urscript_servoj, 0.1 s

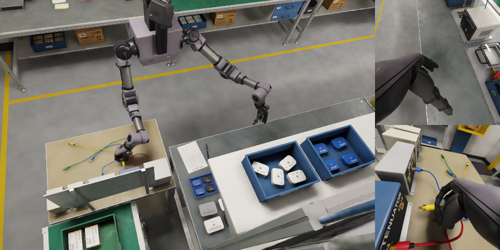R joints 20 5 74 -30 -92 122, 524 -418 46, 35 -4 -94, -45 -88 -13, 0, tips 15 38 108, 21 52 109, 5 45 62, -12 43 55, -28 40 51. L joints 45 37 61 -162 89 -92, 645 511 226, 43 -35 -83, 9 -90 42, 96, tips 15 12 123, 26 -106 124, 5 -106 125, -16 -106 122, -40 -102 103. Torso joints 484. Base. Camera 1203 -380 1561, -45 27 -85, 38 92 9
servoj([0.3413, 0.0809, 1.2922, -0.5208, -1.6010, 2.1218]) # right
rq_move(255) # right
set_thumb([0.015, 0.038, 0.108]) # right
set_index([0.021, 0.052, 0.109]) # right
set_middle([0.005, 0.045, 0.062]) # right
set_ring([-0.012, 0.043, 0.055]) # right
set_little([-0.028, 0.040, 0.051]) # right
servoj([0.7845, 0.6519, 1.0693, -2.8280, 1.5580, -1.6014]) # left
rq_move(0) # left
set_thumb([0.015, 0.012, 0.123]) # left
set_index([0.026, -0.106, 0.124]) # left
set_middle([0.005, -0.106, 0.125]) # left
set_ring([-0.016, -0.106, 0.122]) # left
set_little([-0.040, -0.102, 0.103]) # left
set_torso([0.484])
set_base([0.000, 0.000, 0.0000])

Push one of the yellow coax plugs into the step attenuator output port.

servoj([0.3662, 0.0782, 1.2448, -0.5259, -1.5938, 2.1576]) # right
rq_move(254) # right
set_thumb([0.018, 0.053, 0.100]) # right
set_index([0.020, 0.038, 0.100]) # right
set_middle([0.005, 0.045, 0.063]) # right
set_ring([-0.012, 0.043, 0.056]) # right
set_little([-0.027, 0.040, 0.051]) # right
servoj([0.7837, 0.6529, 1.0695, -2.8261, 1.5589, -1.6022]) # left
set_index([0.026, -0.105, 0.124]) # left
